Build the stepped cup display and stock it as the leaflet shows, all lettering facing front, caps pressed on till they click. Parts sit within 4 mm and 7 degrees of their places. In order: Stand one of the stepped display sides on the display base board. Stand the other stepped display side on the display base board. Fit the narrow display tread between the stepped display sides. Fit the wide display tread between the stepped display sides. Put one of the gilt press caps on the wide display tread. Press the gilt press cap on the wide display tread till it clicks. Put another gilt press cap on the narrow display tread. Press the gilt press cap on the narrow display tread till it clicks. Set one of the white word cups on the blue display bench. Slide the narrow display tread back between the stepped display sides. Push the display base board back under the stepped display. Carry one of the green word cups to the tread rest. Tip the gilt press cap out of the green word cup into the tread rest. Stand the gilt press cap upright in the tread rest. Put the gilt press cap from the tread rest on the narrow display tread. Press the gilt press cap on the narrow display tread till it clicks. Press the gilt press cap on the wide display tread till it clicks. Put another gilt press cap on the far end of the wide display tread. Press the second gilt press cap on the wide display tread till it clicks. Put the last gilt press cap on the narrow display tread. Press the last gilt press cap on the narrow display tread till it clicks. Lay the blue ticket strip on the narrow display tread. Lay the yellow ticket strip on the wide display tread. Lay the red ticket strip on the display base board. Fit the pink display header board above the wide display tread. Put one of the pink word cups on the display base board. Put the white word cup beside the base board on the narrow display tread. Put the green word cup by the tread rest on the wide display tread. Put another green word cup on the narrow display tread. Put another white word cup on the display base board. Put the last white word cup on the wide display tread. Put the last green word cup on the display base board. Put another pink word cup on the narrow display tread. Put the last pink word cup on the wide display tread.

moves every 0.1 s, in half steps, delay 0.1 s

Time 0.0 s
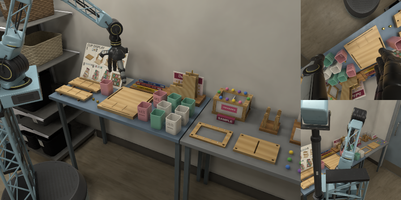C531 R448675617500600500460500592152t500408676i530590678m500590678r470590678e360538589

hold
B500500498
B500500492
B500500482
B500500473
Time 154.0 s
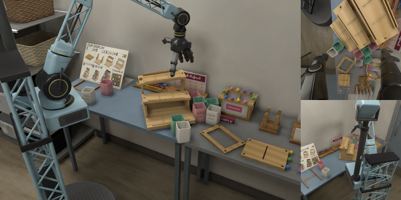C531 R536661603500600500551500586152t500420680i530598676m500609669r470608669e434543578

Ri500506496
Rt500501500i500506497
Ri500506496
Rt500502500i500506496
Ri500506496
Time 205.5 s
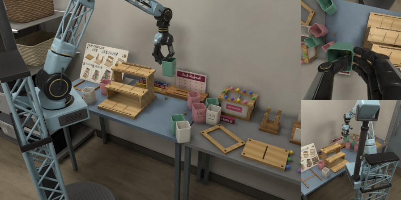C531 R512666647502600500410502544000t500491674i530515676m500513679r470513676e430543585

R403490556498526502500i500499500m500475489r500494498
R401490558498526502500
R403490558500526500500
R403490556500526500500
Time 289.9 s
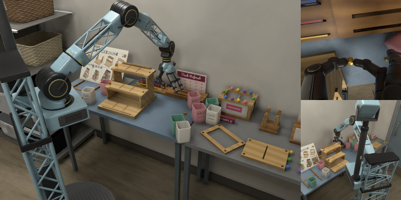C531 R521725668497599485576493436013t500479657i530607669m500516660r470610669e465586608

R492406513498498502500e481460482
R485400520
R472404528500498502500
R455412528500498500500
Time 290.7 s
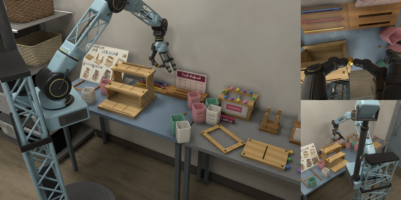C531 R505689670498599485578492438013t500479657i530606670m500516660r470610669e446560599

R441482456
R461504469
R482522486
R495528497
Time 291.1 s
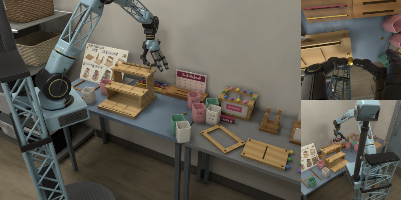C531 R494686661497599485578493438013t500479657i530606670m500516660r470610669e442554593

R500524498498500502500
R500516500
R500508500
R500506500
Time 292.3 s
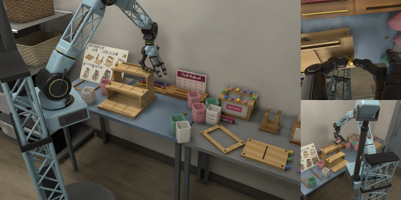C531 R493694661496599485578493438013t500479657i530606670m500516660r470610669e444556595

R502510500
R500508500
hold
hold
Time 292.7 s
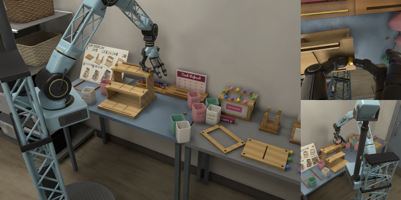C531 R493696661496599485578493438013t500479657i530606670m500516659r470610669e444557596

hold
R500492498t500501500m500498500r500502499
R500484498t500500501m500499500r500501500
R500484500t500499500m500501500
hold
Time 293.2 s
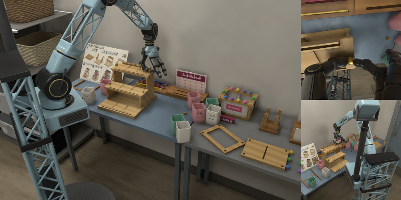C531 R493694660496599485578493438014t500479658i530606670m500516660r470611668e444557595

Rt500499499m500501499
Rt500499499m500501499
Rt500499500
Rt500499500
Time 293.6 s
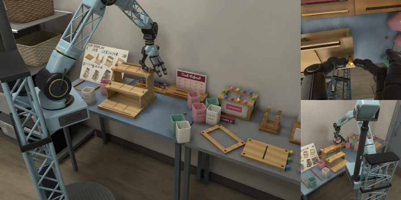C531 R493693661496599485578493438017t500478657i530606670m500518659r470610669e443556595

Ri500504497m500501500r500504497
Rt500502501i500519487m500499501r500515488
R500502498t500505501m500496501r500515488
R500506498
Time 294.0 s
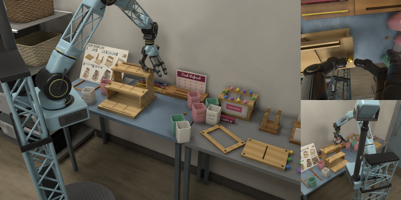C531 R493693661496599485578493438018t500477657i530612667m500518659r470613667e443556595

R500508500t500505500m500495500
R500508500t500500499m500499500
R500510500t500502498i500500499m500495497r500499501
R500514500i500499501r500497502
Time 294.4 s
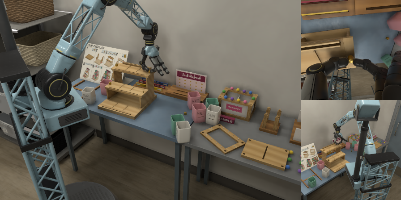C531 R493694661496599485578493438011t500481658i530623658m500516660r470624657e444557596

Ri500498501r500497503
Rt500502500m500496499r500497502
Ri500499500r500495504
Ri500496503r500496503
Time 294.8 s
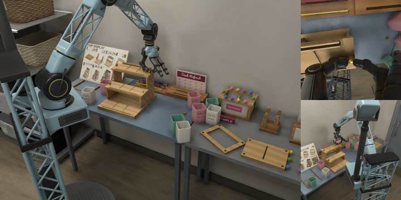C531 R493695661497599485578493438011t500481656i530620661m500515658r470621660e444557596

Rr500497503
R500512500
R500514500
Rr500502498
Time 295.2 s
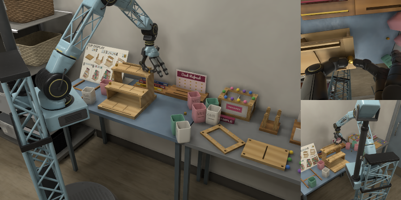C531 R493695661497599485578493438011t500481656i530616664m500516658r470618663e444557596

hold
Ri500498501m500494499r500502498
hold
Rt500503500i500497503m500493499r500502498
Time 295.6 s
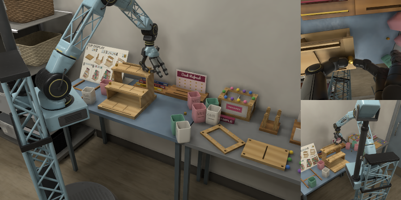C531 R493695661497599485578493438011t500481656i530614665m500516658r470615665e444557596

R500508500t500504499i500496503m500492498r500501499
R500504500i500493505m500491498r500499500
R500500500i500493504m500492498r500499501
R500496500t500503499i500492505m500494499r500498501
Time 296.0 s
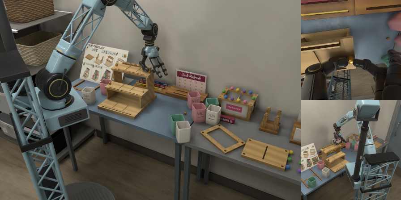C531 R493695661497599485578493438011t500481657i530609669m500515658r470611668e444557596

R500494500t500503499i500492505m500495499r500499500
R500490500t500502499i500492504m500496499
R500490500i500496502m500497499r500496502
Ri500499500m500497499r500495503
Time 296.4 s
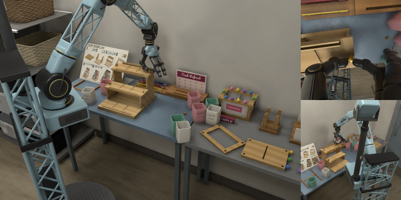C531 R493693661496599485578493438010t500481657i530600674m500514660r470609669e443556595

R500496500i500503498
Rt500503500i500505497r500498501
Ri500505497r500501499
Ri500505497r500503498
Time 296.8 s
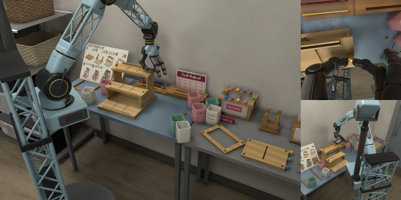C531 R493693661496599485578493438010t500481658i530603672m500514660r470604672e443556595

R500498500t500502499i500503499r500502499
R500484498t500500499i500499501m500499499r500499500
R504466497502504498500t500499500i500497502m500500499r500498501
R512454488503512495500t500498500i500501499m500503500r500502499
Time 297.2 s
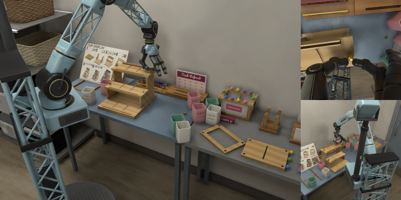C531 R493691661497599485578493438008t500482657i530605671m500513660r470605671e443556595

R527456478505520495500t500495500i500511493m500507500r500511493
R551484461507526493500t500492500i500515490m500510500r500514491e505486467
R571514446509530491500t500489500i500514490m500511500r500514490
R576542439509534491500t500492501i500510492r500510492
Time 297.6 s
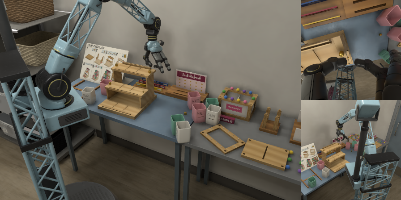C531 R501685655499599489567493426021t500476658i530616664m500521660r470617664e440551590

R575554443509536489500t500496500
R571562446508536487500i500504497r500503497
R571566446506534487500i500502498r500504497
R569570446506534487500i500501499r500504496
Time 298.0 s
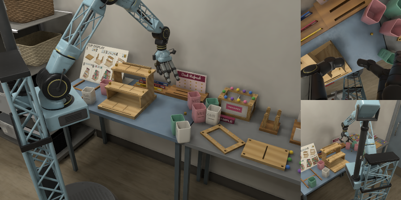C531 R517696643505600495545493411033t500471657i530624658m500527660r470621660e446554587

R568570448504536485500r500503497
R566572448504536485500
R564572451504534483500e533538520
R564576451502534484500
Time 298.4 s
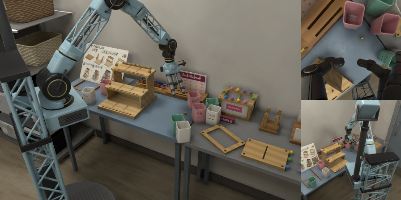C531 R531711632512599496520493402033t500470657i530624657m500527660r470625657e453561590

R562578453502536484500
R558580456500536484500
R555582460500534484500
R542574470498528486500
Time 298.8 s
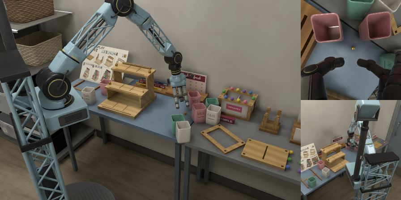C531 R546730621522597492491494401033t500470658i530624657m500527660r470625657e462575599

R526564482498522488500
R511550492499514492500
R502540498
R500526500
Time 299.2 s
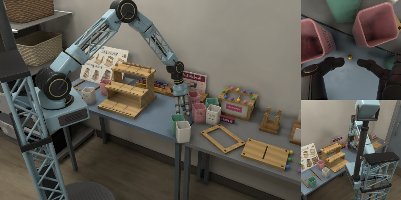C531 R550740619525596488479494402033t500470658i530624657m500527660r470625657e464583605

R498516500
R498506502
hold
hold
